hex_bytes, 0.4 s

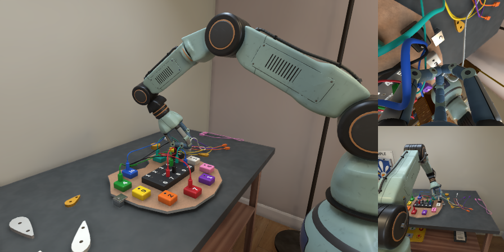R 5 296 784, 62 79 2, 79 -62 -3, 2, tips 0 -6 144, 10 3 144, -11 3 144. Base. Camera 1143, 1 27 96, 100 -3 0

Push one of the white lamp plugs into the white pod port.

7D87A58D17AB7E97ECE0280084C7CC8337CD8267D97CD81A800800800
